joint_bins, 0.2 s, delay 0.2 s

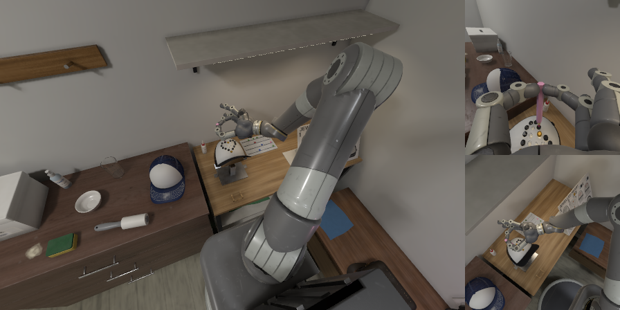R joints 57 38 26 122 -76 -71 128, 609 -48 1115, 66 72 -23, 75 -66 9, 3, tips 0 -17 158, 30 94 176, 0 9 161, -30 95 177. Torso joints 848. Camera 9 128 1709, 56 -23 -80, -38 -93 0

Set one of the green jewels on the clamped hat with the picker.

128 127 129 128 128 128 129 0 128 128 128 128 128 128 128 128 128 128 128 128 128
